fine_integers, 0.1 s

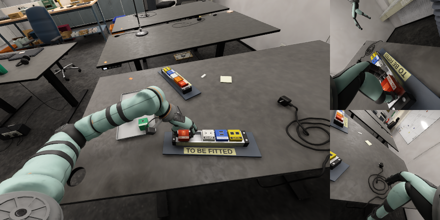R 516 -258 180, 0 0 -100, 100 0 0, 81, tips 13 -10 103, 18 89 104, 3 90 105. L 487 141 55, 1 0 -100, -33 94 0, 36, tips 14 -12 105, 18 -61 106, 3 -61 105. Base. Camera 232 39 500, 57 37 -73, 42 -90 -13
51596,-25752,17973,-22202,-22213,37,8060,1261,-1034,10330,1783,8899,10428,339,8963,10528,48742,14080,5480,-5242,30835,23,3602,1357,-1208,10451,1786,-6063,10566,336,-6078,10544,0,0,0

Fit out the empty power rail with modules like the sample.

51557,-25754,17936,-22205,-22215,43,8060,1259,-1032,10331,1784,8896,10429,337,8961,10529,48680,14101,5346,-5244,30825,24,3614,1354,-1098,10451,1763,-6147,10557,311,-6161,10526,3,-5,1
